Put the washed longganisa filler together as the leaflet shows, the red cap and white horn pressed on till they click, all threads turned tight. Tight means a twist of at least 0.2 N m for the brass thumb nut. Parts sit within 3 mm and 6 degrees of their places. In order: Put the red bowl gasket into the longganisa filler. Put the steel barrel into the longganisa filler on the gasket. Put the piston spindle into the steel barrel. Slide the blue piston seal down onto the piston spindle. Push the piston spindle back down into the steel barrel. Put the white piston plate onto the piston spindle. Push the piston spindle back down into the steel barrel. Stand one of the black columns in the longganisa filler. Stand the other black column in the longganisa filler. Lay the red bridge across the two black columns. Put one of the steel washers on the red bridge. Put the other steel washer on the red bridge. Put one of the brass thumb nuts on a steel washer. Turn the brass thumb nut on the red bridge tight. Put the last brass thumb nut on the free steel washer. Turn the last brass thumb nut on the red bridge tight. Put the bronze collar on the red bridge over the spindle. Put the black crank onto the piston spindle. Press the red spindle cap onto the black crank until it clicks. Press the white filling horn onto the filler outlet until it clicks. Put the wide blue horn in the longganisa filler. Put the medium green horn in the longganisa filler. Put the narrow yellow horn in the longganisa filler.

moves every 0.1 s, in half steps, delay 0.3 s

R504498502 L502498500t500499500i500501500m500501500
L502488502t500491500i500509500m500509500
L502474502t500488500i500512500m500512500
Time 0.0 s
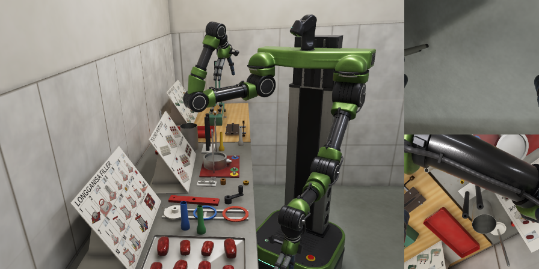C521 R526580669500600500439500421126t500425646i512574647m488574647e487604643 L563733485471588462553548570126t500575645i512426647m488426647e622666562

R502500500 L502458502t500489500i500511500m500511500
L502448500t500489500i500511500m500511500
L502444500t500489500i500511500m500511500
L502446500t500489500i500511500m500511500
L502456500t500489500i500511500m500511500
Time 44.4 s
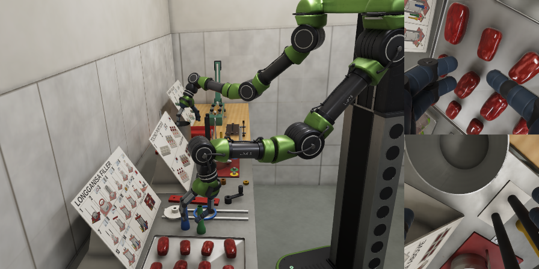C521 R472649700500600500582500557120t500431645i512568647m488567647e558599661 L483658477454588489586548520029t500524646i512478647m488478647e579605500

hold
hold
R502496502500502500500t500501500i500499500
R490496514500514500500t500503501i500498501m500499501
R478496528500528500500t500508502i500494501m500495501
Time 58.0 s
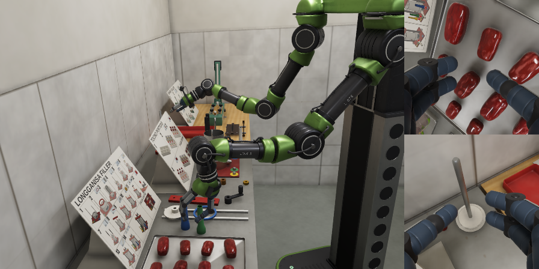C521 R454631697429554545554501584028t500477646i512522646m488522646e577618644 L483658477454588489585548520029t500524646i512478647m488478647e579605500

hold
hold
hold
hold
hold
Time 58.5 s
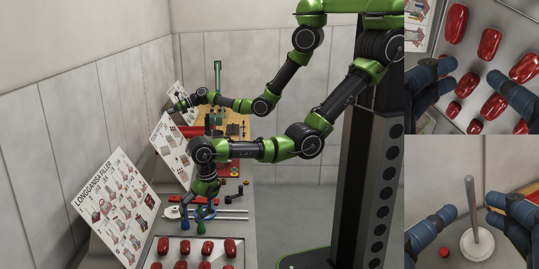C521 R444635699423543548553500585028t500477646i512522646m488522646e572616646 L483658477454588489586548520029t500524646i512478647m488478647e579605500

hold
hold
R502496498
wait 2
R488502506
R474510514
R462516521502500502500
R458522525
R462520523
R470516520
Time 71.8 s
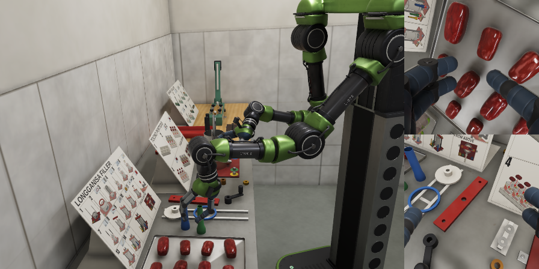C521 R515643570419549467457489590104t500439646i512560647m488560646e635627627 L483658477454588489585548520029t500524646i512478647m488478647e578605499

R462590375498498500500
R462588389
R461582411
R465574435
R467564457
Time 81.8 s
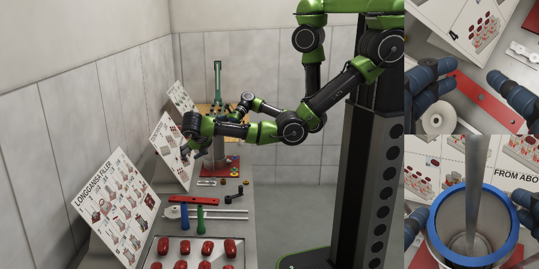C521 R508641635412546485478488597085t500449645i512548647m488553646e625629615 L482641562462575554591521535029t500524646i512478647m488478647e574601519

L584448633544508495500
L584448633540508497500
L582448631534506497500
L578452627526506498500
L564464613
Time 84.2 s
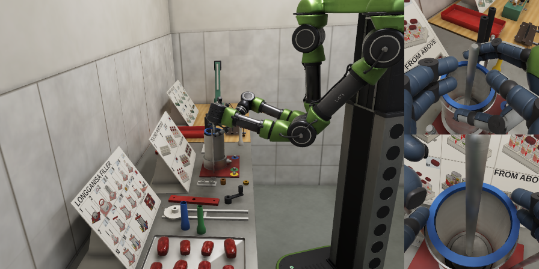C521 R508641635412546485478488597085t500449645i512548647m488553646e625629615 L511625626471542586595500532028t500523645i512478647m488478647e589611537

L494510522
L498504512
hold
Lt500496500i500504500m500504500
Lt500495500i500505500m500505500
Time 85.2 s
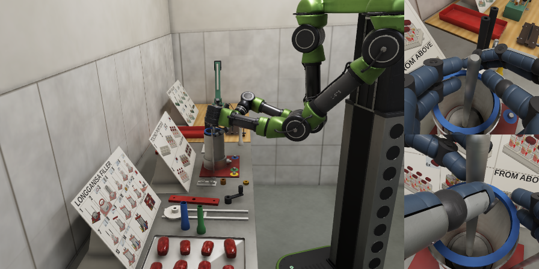C521 R508641635412546485478488597085t500449645i512548647m488553646e625629615 L508628633471542586595500532018t500518645i512483647m488483647e585607541

Lt500497500i500505500m500505500
Lt500501500i500502500m500505500
Lt500494497i500504498m500504498
Lt500485493i500510495m500510495
Lt500476488i500516492m500515492
L502496498498500500500t500476487i500518491m500517491
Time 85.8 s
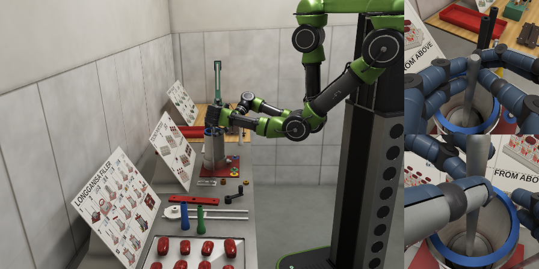C521 R508641635412546485478488597085t500449645i512548647m488553646e625629615 L508628633471542586595500532007t500514645i512489647m488490647e585607541

L502484498492500498500t500477488m500517492
L502470500484500496500
L502450502484500496500t500478489
L502434500488500496500
L502416498494500498500
L502404496
L502394498
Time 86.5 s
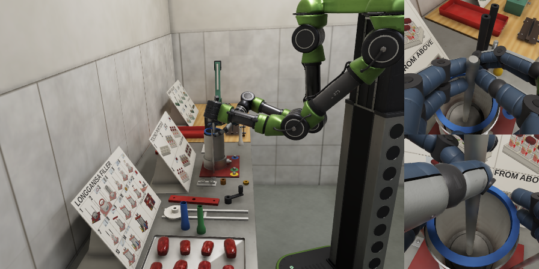C521 R508641635412546485478488597085t500449645i512548647m488553646e625629615 L508625633472548583595500532004t500511644i512490646m488490646e584605542

L502394498
L504402498
L504414498
L504432498
L504448498
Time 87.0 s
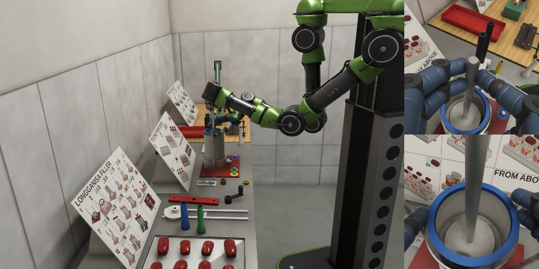C521 R508641635412546485478488597085t500449645i512548647m488553646e626629615 L508608633472551582595500532004t500511644i512490646m488490646e581602544

L504466498
hold
hold
hold
hold
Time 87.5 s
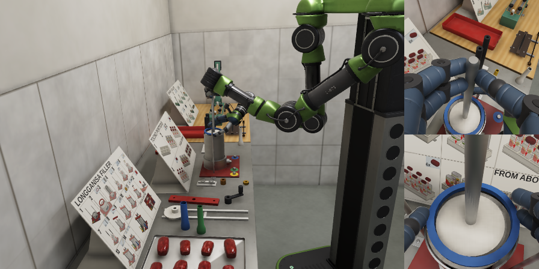C521 R508641635412546485478488597085t500449645i512548647m488553646e626629615 L508595633472551582595500532004t500511644i512490646m488490646e579599546

hold
hold
L504496496
hold
hold
Lt500479489m500518491
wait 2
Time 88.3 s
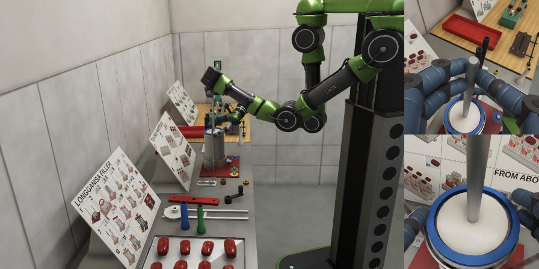C521 R508641635412546485478488597085t500449645i512548647m488553646e626629615 L508594633472551582595500532004t500511644i512490646m488490646e579599546

R504498498
R506498498t500502500m500497500
Rt500501500m500499500
R506498498t500499500i500501500m500501500
Rt500498500i500503500m500502500
Rt500496500i500504500m500503500
Rt500495500i500505500m500504500
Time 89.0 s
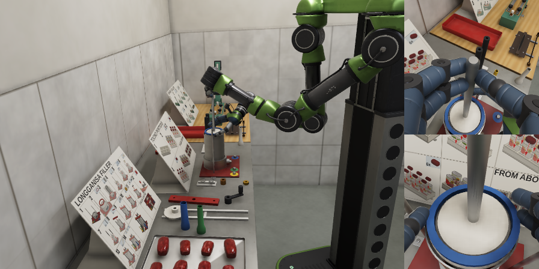C521 R508641635412546485478488597086t500448645i512548647m488554646e626629615 L508594633472551582595500532004t500511644i512490646m488491646e579599546

Rt500493500i500509500m500505500
Rm500503500
hold
hold
L502498498
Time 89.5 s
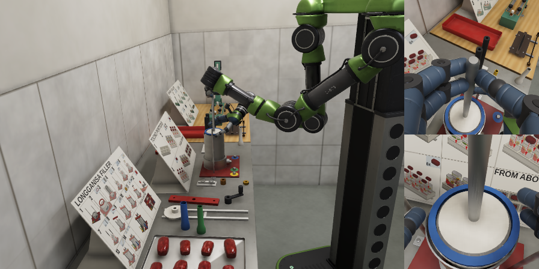C521 R508641635412546485478488597098t500442645i512555647m488558646e626629615 L508594633472551582595500532004t500511644i512490646m488491645e579599546

L504508498
L504522498
L504538496
L504550496
L502562496
L502572498
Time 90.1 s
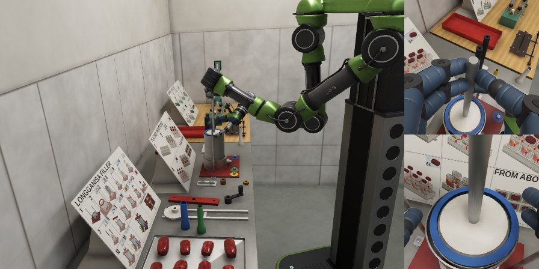C521 R508641634412546485478488597102t500440645i512558647m488559646e626629615 L508596633472551582595500532004t500511644i512490646m488491645e579599546

L504580498
R502498498 L504582498
L504582498
L504580498
L504570496
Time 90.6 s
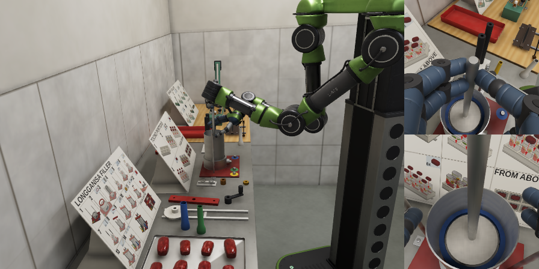C521 R508641634412546485478488597102t500440645i512558647m488559646e626629615 L508612633473551582595500532004t500511644i512490646m488491645e582603544

L504556496
L504542496
L502530498t500479490i500519491m500516493
L502518498
hold
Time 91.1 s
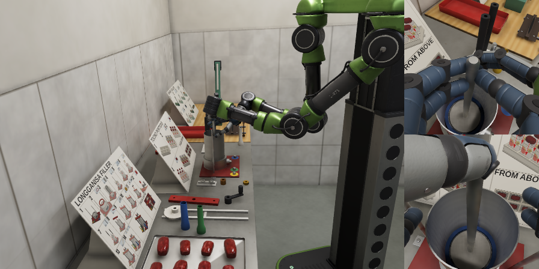C521 R508641634412546485478488597102t500440645i512558647m488559646e626629615 L508625633473551582595500532004t500511644i512490646m488491645e584605543

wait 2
L504500498t500484493i500514494m500512495
Lt500494498i500505498m500504499
Lt500501500i500499500m500499500
Lt500502500i500498500m500498500
Lt500503500i500497500m500497500
Lt500504500i500496500m500496500
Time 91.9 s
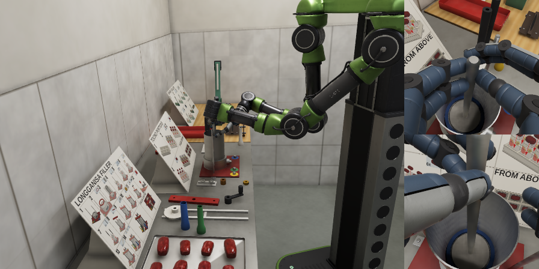C521 R508641634412546485478488597102t500440645i512558647m488559646e626629615 L508628633472551582595500532005t500512645i512489646m488490646e584605543

Lt500509500i500491500m500491501
Lm500491501
Li500494500
Lm500496500
L504494496
L508484478
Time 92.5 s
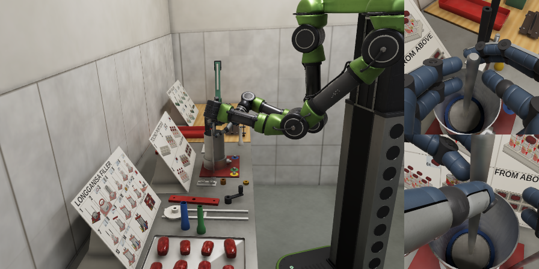C521 R508641634412546485478488597102t500440645i512558647m488559646e626629615 L508628633472551582595500532022t500521645i512481647m488482647e584605543

L517474456t500504500i500496500m500495500
L525466424500492502500t500513500i500488500m500487500
L534466396500482504500t500515500i500486500m500485500
L540478371500470508500t500511500
L544492351502464510500
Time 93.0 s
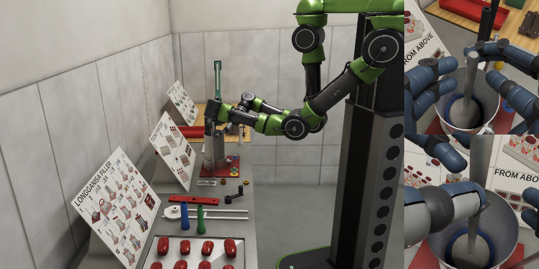C521 R508641635412546485478488597102t500440645i512558647m488559646e626629615 L509627631472551582595500532029t500524645i512477647m488478647e585607541

L546502341502460510500i500497500
L546508337502460510500
L546512335502460510500
L544514335502460510500
L544516335502460510500
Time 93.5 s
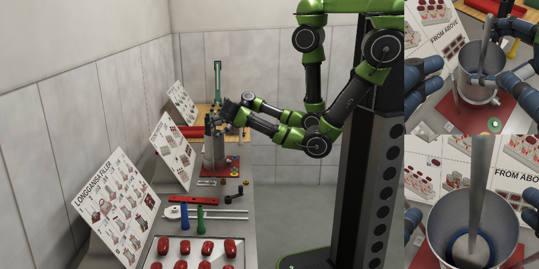C521 R508641634412546485478488597102t500440645i512558647m488559646e626629615 L516623606456549575587504549057t500537645i512464647m488463647e603621528

L544516335500460510500
L542516335500462510500
L542516335500462510500
L540516341500464510500
L538516349500466510500
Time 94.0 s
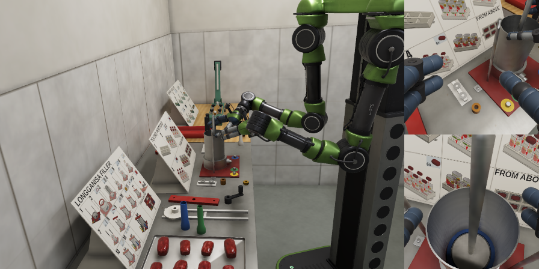C521 R508641634412546485478488597102t500440645i512558647m488559646e626629615 L524626573434545561571509570057t500538645i512463647m488463647e629629516

L534514366500472508500
L530512386500476506500
L523510410500482504500
L517508428500486504500
L511504454500490502500
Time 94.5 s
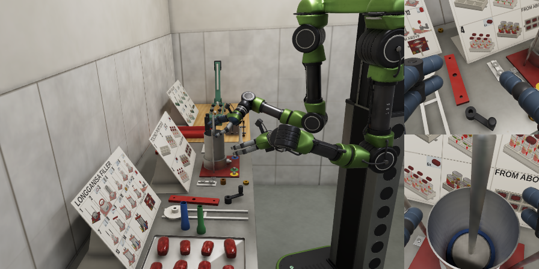C521 R508641634412546485478488597102t500440645i512558647m488559646e626629615 L531629542419540544552512585057t500538645i512463647m488463647e649629516

R506498500 L506502474
R526494502
R552490507
R590484513
R610472516500498500500
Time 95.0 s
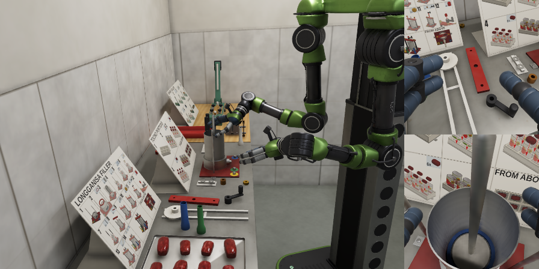C521 R509641634412546485478488597102t500440645i512558647m488559646e626629615 L534630528415538536543513589057t500538645i512463647m488463647e654628519

R560446501500496498500
R486420482500494498500
R417410465500494498500
R379414454498494498500 L500500502
R365426440498494500500
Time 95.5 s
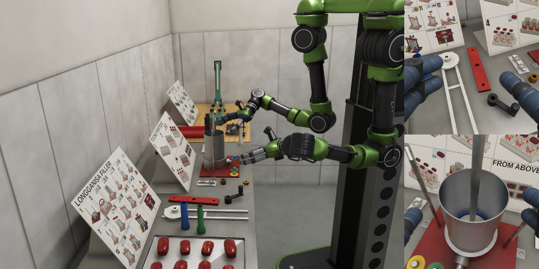C521 R523637636413546485477489597102t500440645i512558647m488559646e632627607 L535630528415538535543513589057t500538645i512463647m488463647e654628519

R361438426498494500500
R367458408500494500500
R376476390500494500500
R390500374500494500500
R406520365498494500500
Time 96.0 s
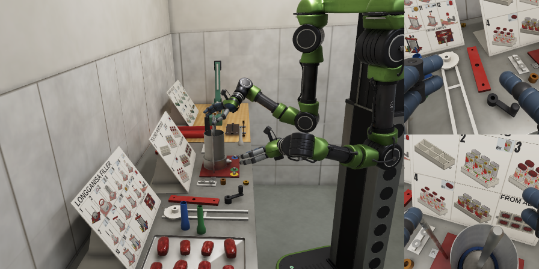C521 R502622627414547481473489596102t500440645i512558647m488559646e616629621 L534630528415538535543513589057t500538645i512463647m488463647e654628519

R424542357498494500500
R442556353
R458570351500496500500
R470578352500496500500
R480586354500496500500
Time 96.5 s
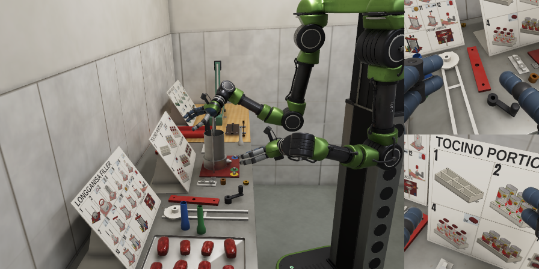C521 R479623600415548477469490595102t500440645i512558647m488559646e599628623 L534630528415538535543513589057t500538645i512463647m488463647e654628519

R486592354500496500500
R494598358500496500500
R500602360500496500500
R504606364500496500500
R506608366
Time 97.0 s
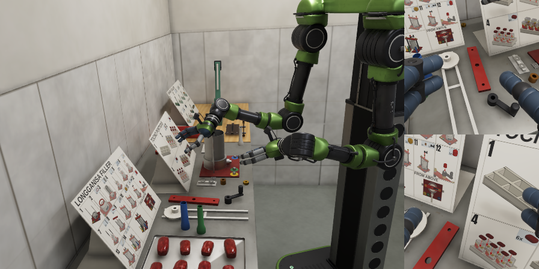C521 R473639571416548476467490594102t500440645i512558647m488559646e596627617 L535630528415538535543513589057t500538645i512463647m488463647e654628519

R506608376500496500500
R506606386
R503598406
R499586428500498500500
R491574452
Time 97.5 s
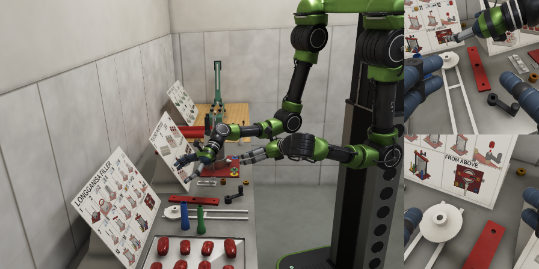C521 R473657547416548474465490593102t500440645i512558647m488559646e593626612 L535630528415538535543513589057t500538645i512463647m488463647e654628519

R486560472
R488540488
hold
R498508500
hold
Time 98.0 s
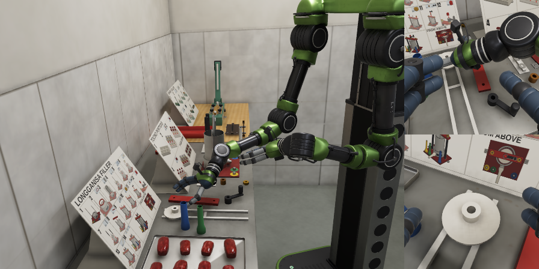C521 R471675532417548473464490593102t500440645i512558647m488559646e583622604 L535630528415538535543513589057t500538645i512463647m488463647e654628519

hold
hold
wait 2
L500498502
L500498504
hold
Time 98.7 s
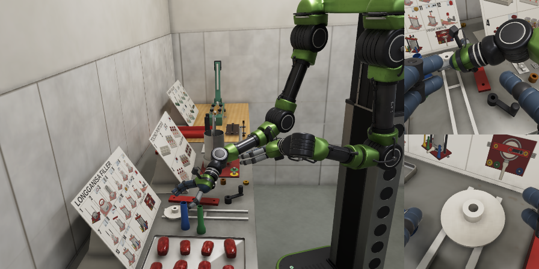C521 R470677532417549473464490593102t500440645i512558647m488559646e582622604 L534630528415538535543513589057t500538645i512463647m488463647e654628519

hold
L502500502
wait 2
R494512500
R486528500
R476542496
R472548494
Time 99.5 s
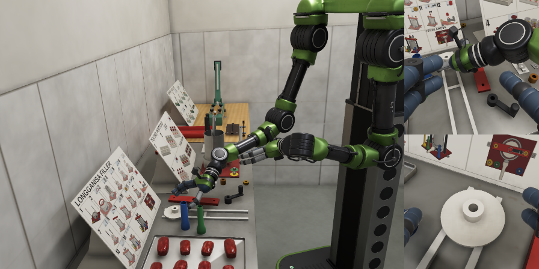C521 R470677532417549473464490593102t500440645i512558647m488559646e582622603 L534630528415538535543513589057t500538645i512463647m488463647e654628519

R474544494
R480536496
hold
hold
hold
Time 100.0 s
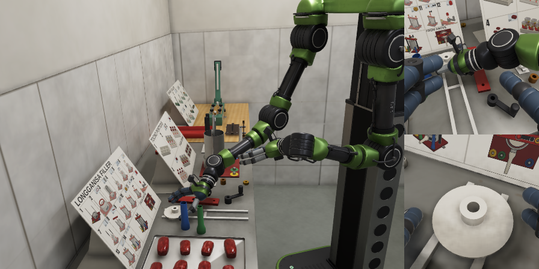C521 R465685531417548473464490593102t500440645i512558647m488559646e574617599 L534630528415538535543513589057t500538645i512463647m488463647e654628519

R502500502t500505500i500496500m500494501
Rt500513500i500489500m500487501
Ri500489500m500487500
Rt500511500i500489500m500490500
Rt500504500i500497500m500498500
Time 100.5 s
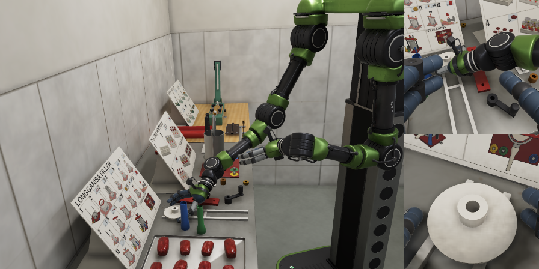C521 R464687531417548473464490593098t500442645i512557647m488557646e570614598 L534630528415538535543513589057t500538645i512463647m488463647e654628519

Rt500505500i500498500m500497500
R502496502m500496500
R502488500t500506500i500497500m500493500
R502478500t500506500m500492500
R502468502i500497500
R502464502i500498500m500491500
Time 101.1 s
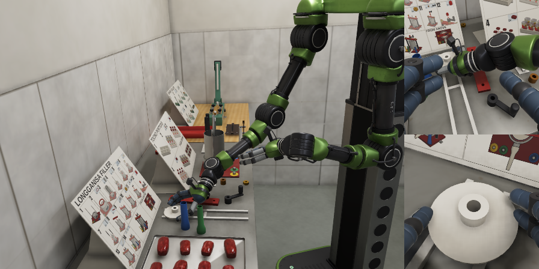C521 R464687531417549473464490593078t500452645i512546647m488549647e570614597 L534630528415538535543513589057t500538645i512463647m488463647e654628519

R502470502
hold
hold
hold
hold
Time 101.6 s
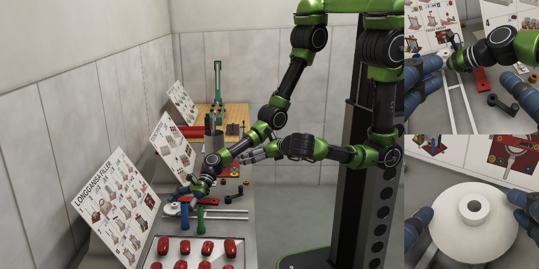C521 R464683531417549473464490593076t500453645i512543647m488549647e573617599 L534630528415538535543513589057t500538645i512463647m488463647e654628519

R508476508500498500500
R514448516500496500500
R524410528500492500500
R533378539500490500500
R539356547500488500500
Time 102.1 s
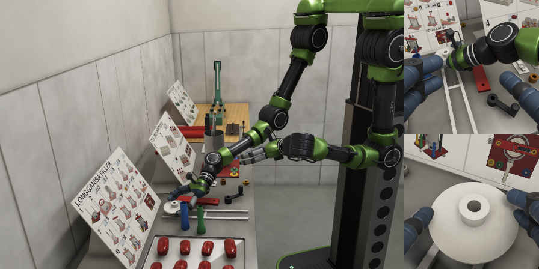C521 R465679531417549472463490592076t500453645i512543647m488549647e576618601 L534630528415538535543513589057t500538645i512463647m488463647e654628519

R543344551502486500500
R543340553502484500500
R543338553502484500500
R543338553500484500500
R543338553500484500500
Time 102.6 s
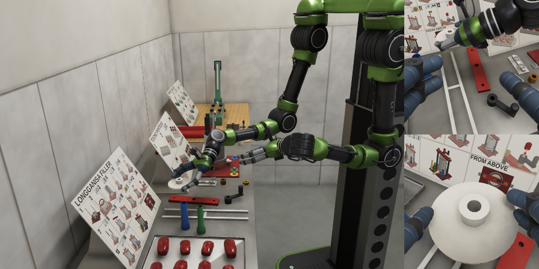C521 R471656538420549466456490589076t500453645i512543647m488549647e586624608 L534630528415538535543513589057t500538645i512463647m488463647e654628519

R541342549500484502500
R539348547500486500500
R535368541500488500500
R529388534500490500500
R524410526500492500500
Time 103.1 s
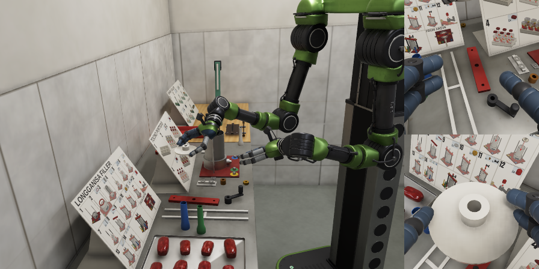C521 R479625548424549458447490584076t500453645i512543647m488549647e590626613 L534630528415538535543513589057t500538645i512463647m488463647e654628519

R520428520
R514452514500496500500
R508472508
hold
hold
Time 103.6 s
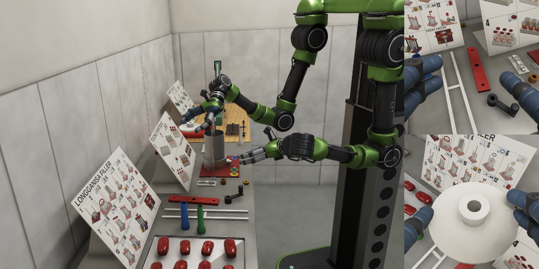C521 R484605554426549454443490581076t500453645i512543647m488549647e585624613 L534630528415538535543513589057t500538645i512463647m488463647e654628519

hold
hold
B500501497
B500503489
B500507476
B501511463
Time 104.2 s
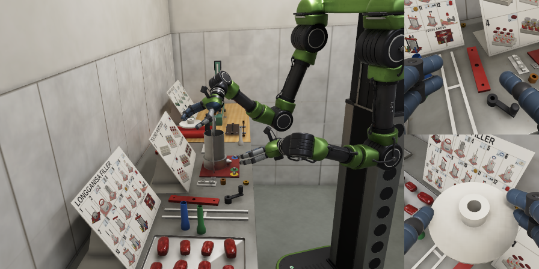C521 R485603555426549454442490581076t500453645i512543647m488549647e584624613 L534630529415538536543513589057t500538645i512463647m488463647e654628518

B501515451
B501518442
B501521433
B502523427
B502524422
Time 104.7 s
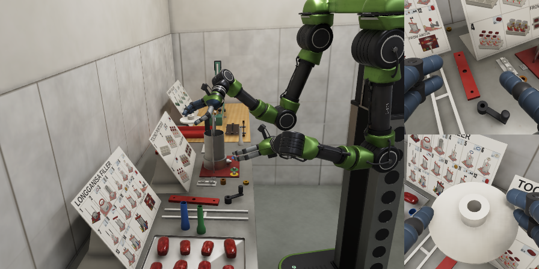C521 R485603570421549463452490587076t500453645i512543647m488549647e589624615 L530630538420538545554513583057t500538645i512463647m488463647e649628514

B502524420
B502524420
B502523423
B502522427
B502520434
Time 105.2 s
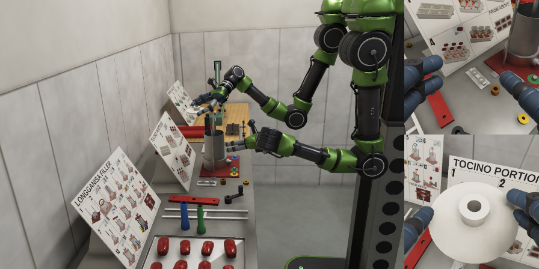C521 R491603602414549485477490597076t500453645i512543647m488549647e603624618 L526630558435538566574513566057t500538645i512463647m488463647e635628504

B501517443
B501514454
B500510465
B500507477
hold
